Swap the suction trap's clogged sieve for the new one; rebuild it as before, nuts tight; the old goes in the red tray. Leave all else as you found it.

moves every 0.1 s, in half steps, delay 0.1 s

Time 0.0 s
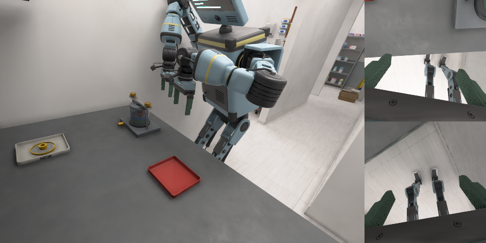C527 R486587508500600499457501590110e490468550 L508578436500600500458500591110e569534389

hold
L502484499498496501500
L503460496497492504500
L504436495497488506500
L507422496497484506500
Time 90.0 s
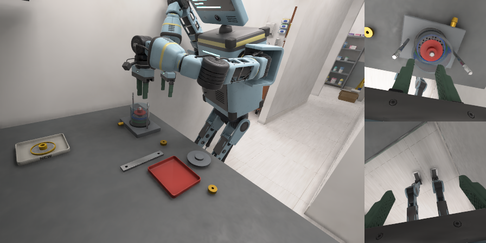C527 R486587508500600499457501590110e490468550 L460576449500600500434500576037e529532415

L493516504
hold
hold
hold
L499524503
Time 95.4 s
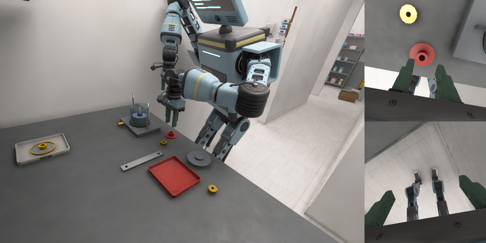C527 R486587508500600499457501590110e490468551 L497597436500600500435500576037e562545393

L465410514e457456514
L462414513e457460516
L455430517e451466523
L444452523
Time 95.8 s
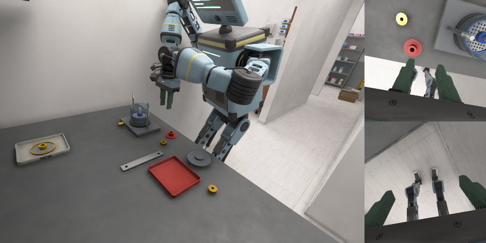C527 R486587508500600499457501590110e490468550 L487576440500600500434500576037e550534397

L428472527
L417492531
L415502532
L419508531
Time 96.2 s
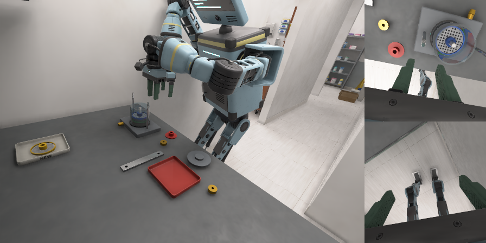C527 R486587508500600499457501590110e490468550 L470572446501600500435500576037e535532408

L436518525
L456532514
L474532507
hold
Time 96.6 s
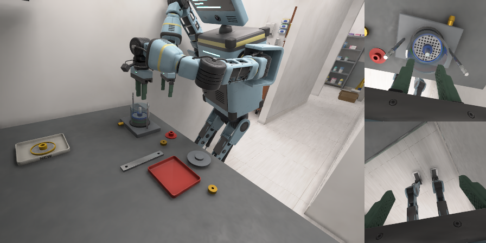C527 R486587508500600499457501590110e490468550 L460578450501600500434500575037e528533416

L498502501
hold
hold
L500530500
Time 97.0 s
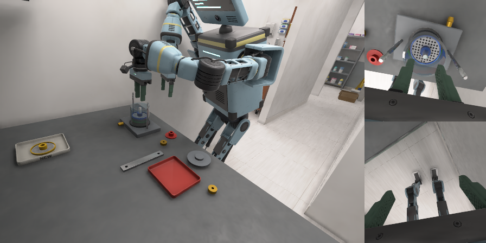C527 R486587508500600499457501590110e490468550 L459578450500600500434500576037e528533416

L500560500
L502574499e504530500
L500570500
L500556500
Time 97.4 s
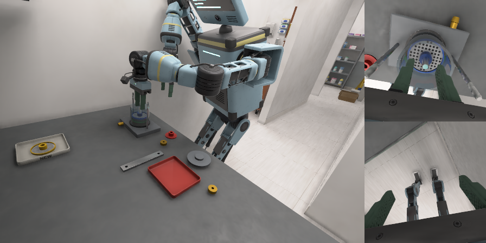C527 R486587508500600499457501590110e490468550 L459590450500600500434500575037e528538416

L500544500
L500522500
hold
hold
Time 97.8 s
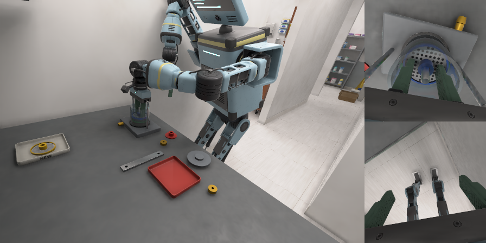C527 R486587508500600499457501590110e490468550 L459598450500600500434500576037e529543416

L500500500500500500463
hold
hold
hold
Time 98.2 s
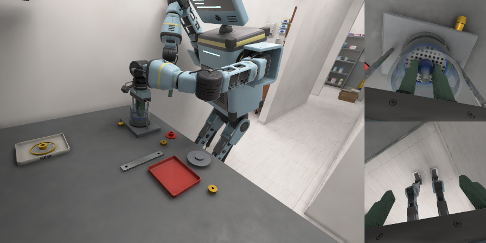C527 R486587508500600499457501590110e490468550 L459598450500600500434500576024e529543416

L500494500
L500470500
L500444500
L500428500
